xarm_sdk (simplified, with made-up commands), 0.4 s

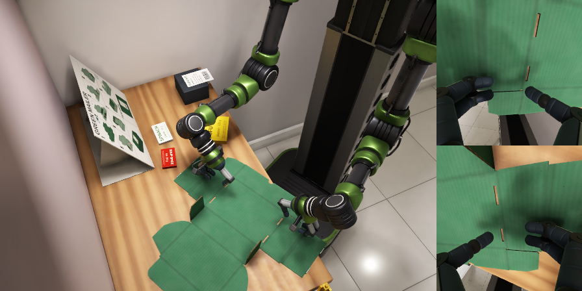R 520 -129 30, 0 19 -98, 1 -98 -19, 46, tips 0 -32 129, 12 31 131, -12 31 131. L 479 158 27, 0 -19 -98, 0 -98 19, 46, tips 0 32 129, 12 -31 131, -12 -31 131. Base. Camera 1060 364 1158, -46 -41 -79, -66 75 -1
right.set_servo_cartesian([519.6, -128.8, 30.1, -168.8, -0.3, 0.4])
right.set_gripper_position(313)
right.move_thumb(0.0, -32.4, 129.4)
right.move_index(11.5, 31.3, 130.6)
right.move_middle(-11.5, 31.0, 130.9)
left.set_servo_cartesian([478.6, 157.6, 26.8, 168.8, -0.1, 0.3])
left.set_gripper_position(313)
left.move_thumb(0.0, 32.5, 129.4)
left.move_index(11.5, -31.3, 130.6)
left.move_middle(-11.5, -30.9, 130.6)
base.move(0.0, 0.0, 0.0)

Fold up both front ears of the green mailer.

right.set_servo_cartesian([432.1, -165.8, 22.9, -169.0, 0.1, 0.4])
right.set_gripper_position(314)
right.move_index(11.5, 31.0, 130.6)
right.move_middle(-11.5, 32.1, 131.3)
left.set_servo_cartesian([427.7, 177.9, 22.8, 168.9, 0.2, 0.2])
left.set_gripper_position(314)
left.move_index(11.5, -31.9, 130.5)
left.move_middle(-11.5, -30.9, 130.3)
base.move(-0.1, 0.0, 0.0)
